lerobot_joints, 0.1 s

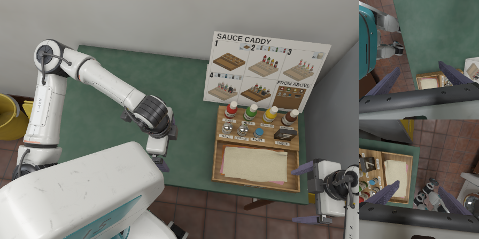R joints 99 65 -77 92 -77 111 -85, 433 -368 1028, -7 12 -99, -90 -44 2, 128. L joints 114 27 -87 117 -68 85 27, 335 32 1028, 5 -13 -99, 90 43 -1, 128. Torso joints 322. Base. Camera 144 -129 1838, 33 21 -92, 57 -82 1
{"right_j1.pos": 99.5, "right_j2.pos": 64.9, "right_j3.pos": -77.5, "right_j4.pos": 91.9, "right_j5.pos": -76.6, "right_j6.pos": 111.3, "right_j7.pos": -84.6, "right_grip.pos": 100, "left_j1.pos": 114.0, "left_j2.pos": 27.1, "left_j3.pos": -87.0, "left_j4.pos": 117.2, "left_j5.pos": -67.7, "left_j6.pos": 85.0, "left_j7.pos": 27.0, "left_grip.pos": 100, "t1.pos": 322.3, "forward.pos": 0.0, "left.pos": 0.0, "turn_left.pos": 0.0}

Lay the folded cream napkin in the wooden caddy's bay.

{"done": true}
